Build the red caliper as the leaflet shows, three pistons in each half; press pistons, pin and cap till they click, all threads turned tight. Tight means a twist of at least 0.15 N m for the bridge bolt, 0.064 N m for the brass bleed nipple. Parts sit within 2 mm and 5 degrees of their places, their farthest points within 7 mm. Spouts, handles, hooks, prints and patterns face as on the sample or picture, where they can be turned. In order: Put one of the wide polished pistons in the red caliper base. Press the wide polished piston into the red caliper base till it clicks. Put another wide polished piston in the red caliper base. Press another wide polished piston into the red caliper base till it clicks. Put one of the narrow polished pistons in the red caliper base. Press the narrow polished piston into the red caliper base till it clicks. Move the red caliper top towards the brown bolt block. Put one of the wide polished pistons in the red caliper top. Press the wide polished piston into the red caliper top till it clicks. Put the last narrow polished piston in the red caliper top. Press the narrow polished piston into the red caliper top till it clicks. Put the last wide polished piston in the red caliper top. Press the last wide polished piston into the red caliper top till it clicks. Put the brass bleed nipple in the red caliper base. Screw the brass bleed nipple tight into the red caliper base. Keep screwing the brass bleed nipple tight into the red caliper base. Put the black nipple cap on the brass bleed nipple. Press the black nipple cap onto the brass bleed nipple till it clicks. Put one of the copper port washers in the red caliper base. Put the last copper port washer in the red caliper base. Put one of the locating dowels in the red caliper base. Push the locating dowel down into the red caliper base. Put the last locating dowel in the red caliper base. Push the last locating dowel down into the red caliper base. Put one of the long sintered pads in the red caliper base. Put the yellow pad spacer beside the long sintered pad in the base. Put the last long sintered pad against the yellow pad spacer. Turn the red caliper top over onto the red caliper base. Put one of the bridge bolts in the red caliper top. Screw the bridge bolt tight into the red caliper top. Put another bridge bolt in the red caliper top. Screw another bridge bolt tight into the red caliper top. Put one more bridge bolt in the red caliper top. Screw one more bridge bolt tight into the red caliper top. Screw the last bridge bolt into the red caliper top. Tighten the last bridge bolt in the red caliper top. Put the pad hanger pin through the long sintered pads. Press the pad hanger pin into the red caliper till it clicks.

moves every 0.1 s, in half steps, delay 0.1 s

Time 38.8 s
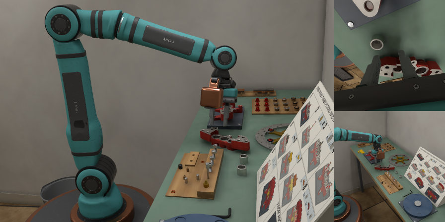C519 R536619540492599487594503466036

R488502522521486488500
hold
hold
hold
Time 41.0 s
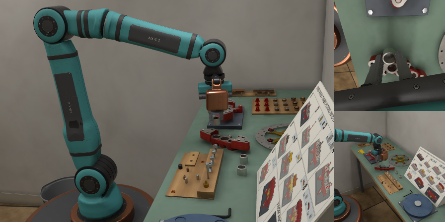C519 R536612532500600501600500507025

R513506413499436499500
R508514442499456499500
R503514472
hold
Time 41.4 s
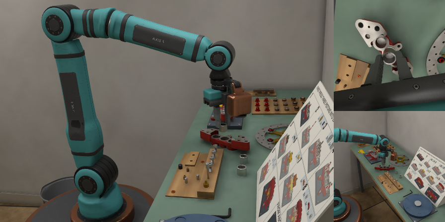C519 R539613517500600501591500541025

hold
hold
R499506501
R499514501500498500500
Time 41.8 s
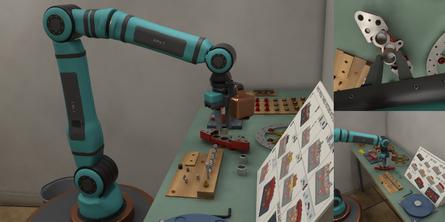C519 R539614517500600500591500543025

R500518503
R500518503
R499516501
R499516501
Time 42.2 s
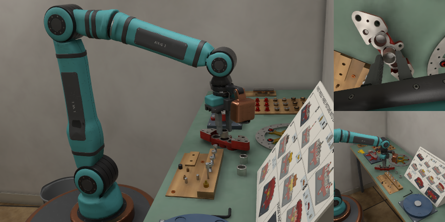C519 R539618517500600500590500543025

R499516501499500499500
R499518501
R499518501
R497514500
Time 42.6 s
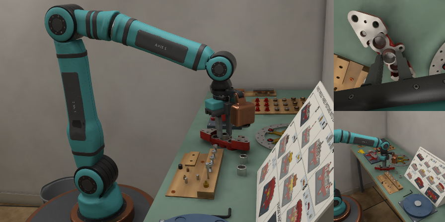C519 R539621517500600500590500543025

R500508500
hold
hold
R499498501
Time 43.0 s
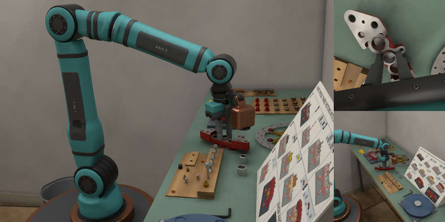C519 R539623517500600500590500543025

hold
hold
R497498500500500500510
R497498500500500500507
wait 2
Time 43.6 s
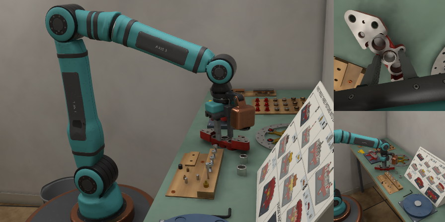C519 R539623517500600500590500543032

R499494501
R499488501
R499486501
hold
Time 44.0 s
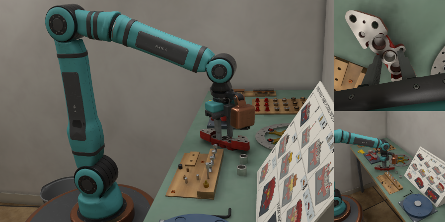C519 R539621517500600500590500543032

R499494501500500500479
R500498500
R499502499
R499508499
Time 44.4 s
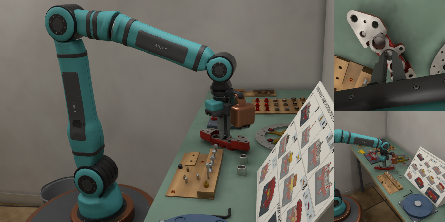C519 R539621517500600500590500543011

R497514500
R499518501
R499524501
R499532501
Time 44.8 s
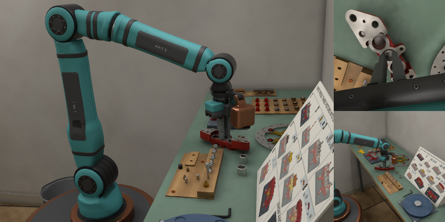C519 R539622517500600500590500543011

R499534501
hold
R499528501
R499518501
R499508501
R499498501
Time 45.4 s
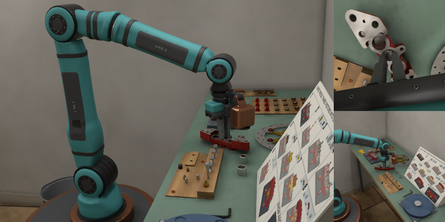C519 R539622517500600500590500543011

R500486500500500500522
R502472496500502500500
R506462472500514500500
R513466435500530500500
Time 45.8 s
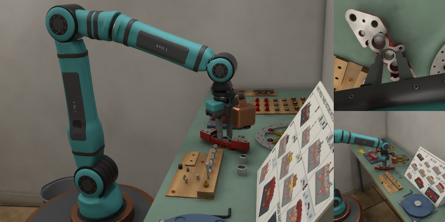C519 R539620516500600500590500543033

R523476400500546500500
R531486379500554500500
R534492373500558500500
R533498375499556499500
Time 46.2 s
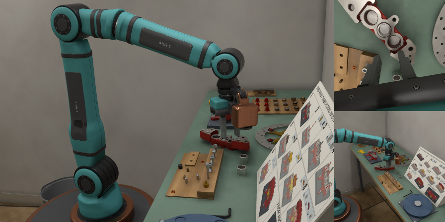C519 R544616500500600500598500518033

R525508399499546499500
R514524437497530500500
R505528470
hold
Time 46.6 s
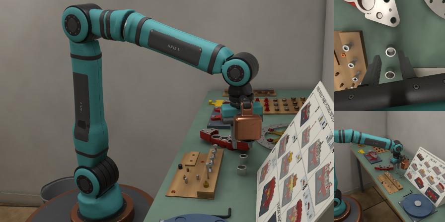C519 R548618484500600500600500493033

hold
R499500501500500500500
hold
hold
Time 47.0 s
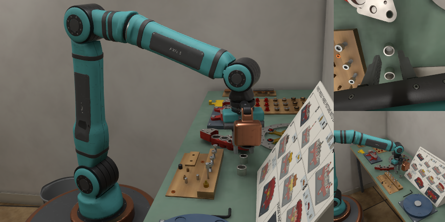C519 R548620483500600500600500492033

R500508503
R500518503
R500526503
R499524501
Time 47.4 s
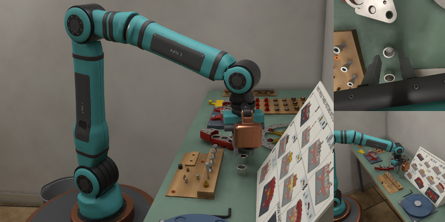C519 R548623483500600500600500492033

R499514501
R499506501500500500466
hold
hold
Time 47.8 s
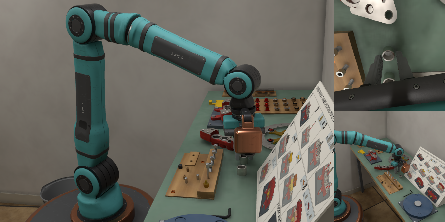C519 R548625483500600500600500492022

hold
R499496501
R499482501
R497466506499498499500
R490444524499486499500
R481432549500468500500
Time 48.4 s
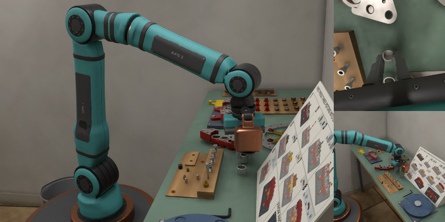C519 R548622483500600500600500493022

R468440583500448500500
R459456605500432500500
R453472619500422500500
R452478623500418500500
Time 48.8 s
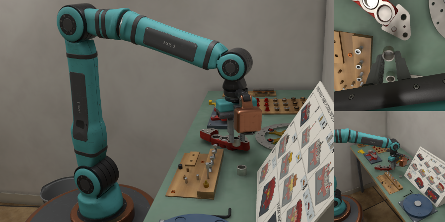C519 R543613497500600499597500524022

R453482622503418500500
R456488614503424500500
R468506583503446500500
R481520549500468500500
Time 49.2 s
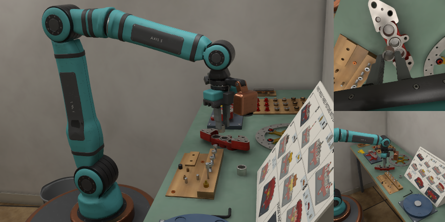C519 R535611517500600499576500565022

R491524520
hold
hold
hold
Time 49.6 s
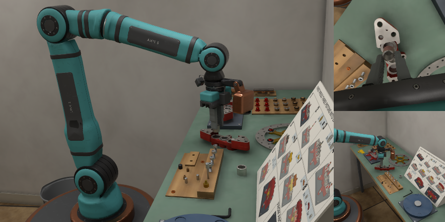C519 R534614521500600499570501572022

hold
R499504501
R499512501
R499518501
R500518500501500499500
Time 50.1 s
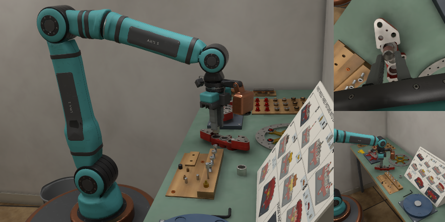C519 R534615521500600499570500572022

R500516500
R499516501
R497518500500500500500
R497518500
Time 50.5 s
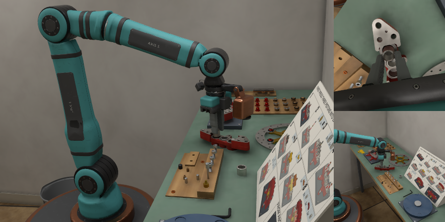C519 R534619521500600500570500572022

R499518501
R499516501
hold
hold
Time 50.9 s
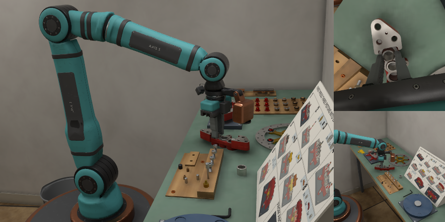C519 R534622521500600500570500572022

hold
hold
R499498501500500500510
R499498501500500500508
hold
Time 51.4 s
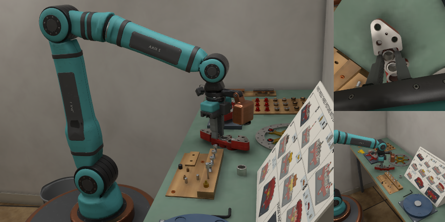C519 R534622521500600500570500572031

hold
R499496499
R499490499
R500488500
R499488501
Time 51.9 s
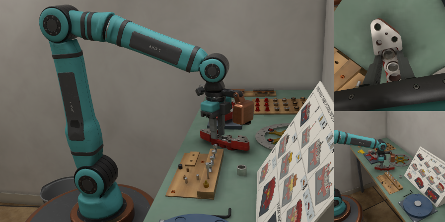C519 R534622521500600500570500572030

R497494503500500500482
R493496504
R491502505
R494506506
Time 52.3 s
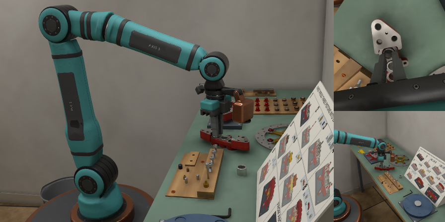C519 R534621521500600500570500572012

R497514503
R499520501
R499524501
R499530501
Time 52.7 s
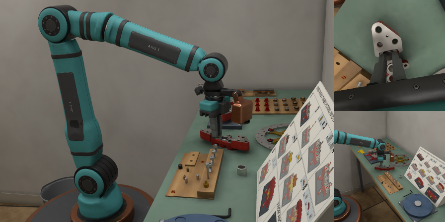C519 R533622522500600500570500572012

R499532501
hold
R499526501
R499516501
R499508501
R499498501
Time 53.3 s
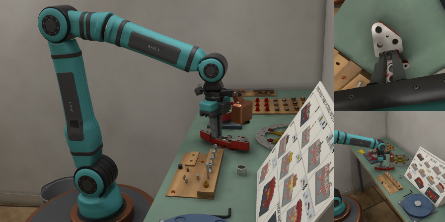C519 R533622522500600500570500572012

R499484501
R499470501
R499456487500506500500
R505448465500518500500
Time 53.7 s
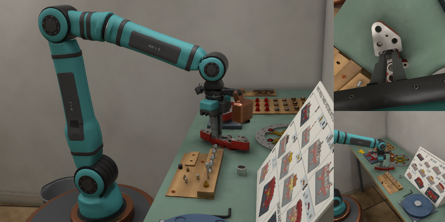C519 R533619522500600500570500572012

R513460432500532500525
R519482404500546500500
R521504386500556500500
R523514376500560500500
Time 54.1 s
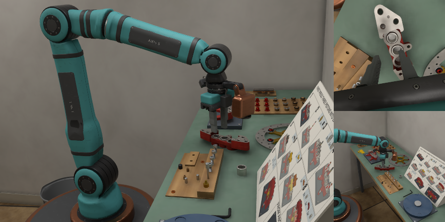C519 R536614510500600500582500557037

R523518373500562500500
R523518370497562500500
R521518375497560500500
R521516377497558500500
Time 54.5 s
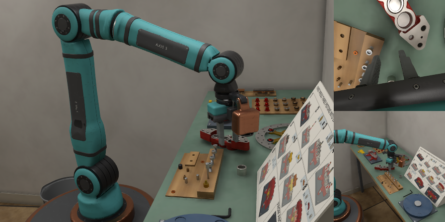C519 R540617489500600501597500524037

R518514394500552500500
R515510420500540500500
R508506451499524501500
R503502477497512500500
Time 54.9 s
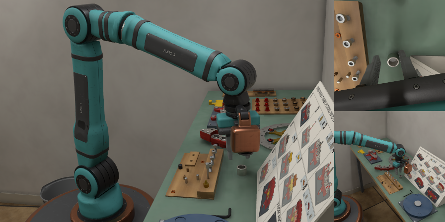C519 R543620471500600501600500495037

hold
hold
hold
hold
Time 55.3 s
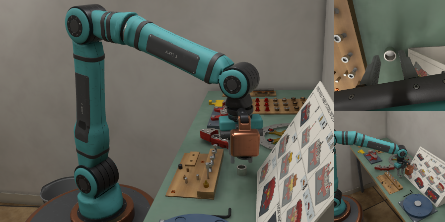C519 R543620470500600500600500492037

hold
R500496503
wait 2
R497508503
R497518503
R499526501
R499524501
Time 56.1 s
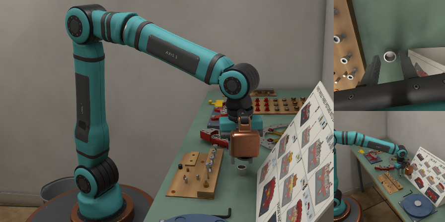C519 R543622470500600500600500492037

R499516501
R499506501500500500463
R499500501
hold
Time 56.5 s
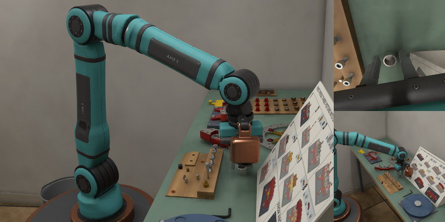C519 R543625470500600500600500492026

hold
R499496501
R499482501
R498466507500496500500
R498450535500480500500
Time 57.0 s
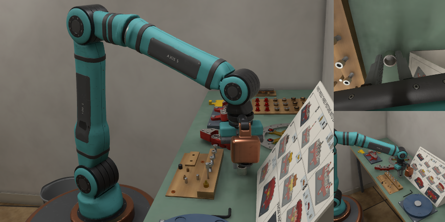C519 R543623470500600500600500492025

R498444568500462500500
R498450602500442500500
R499458620500430500500
R498468632500424500500
